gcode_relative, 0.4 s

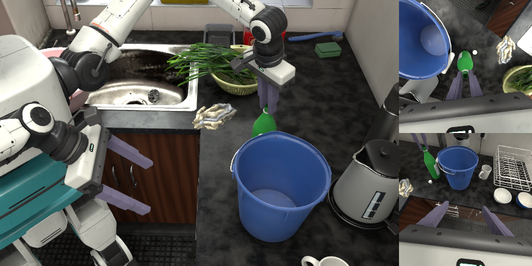R 312 193 270, 41 51 -76, 76 -65 -3, 104. L 325 596 251, 3 18 -98, -99 12 0, 19. Camera 706 -15 889, -50 47 -73, 69 73 0

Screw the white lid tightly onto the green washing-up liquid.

T1 G91 G1 X-13.8 Y56.0 Z-48.5 A12.6 B-8.3 C16.3 S103.7
T2 G91 G1 X-35.2 Y-75.1 Z0.0 A0.0 B0.1 C15.7 S11.4
